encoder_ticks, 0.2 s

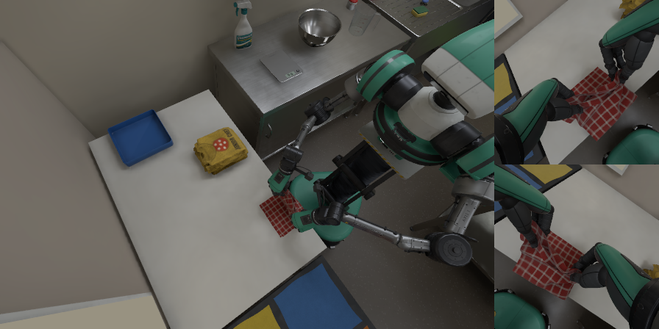R joints 26 21 -26 99 32 -85 27, 489 -102 917, -26 20 -94, 96 14 -23, 0, tips 14 40 125, 21 53 126, 4 52 127, -13 47 122, -27 49 109. L joints 71 32 -87 90 63 -56 53, 496 13 915, -28 -17 -94, -94 27 23, 0, tips 16 -45 125, 21 -57 127, 3 -49 126, -13 -47 122, -28 -49 110. Torso joints 345. Base. Camera 853 76 1916, -27 -34 -90, -84 54 5
2347,2285,1755,3178,2414,1085,2358,0,14,40,125,21,53,126,4,52,127,-13,47,122,-27,49,109,2859,2415,1054,3077,2762,1406,2649,0,16,-45,125,21,-57,127,3,-49,126,-13,-47,122,-28,-49,110,345,0,0,2048

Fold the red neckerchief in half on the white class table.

2378,2266,1746,3111,2420,1074,2351,0,18,68,114,20,35,119,5,44,122,-13,46,122,-27,49,109,2855,2380,1057,3007,2806,1395,2603,0,17,-71,114,20,-38,120,4,-41,122,-13,-47,122,-27,-50,110,345,0,0,2048
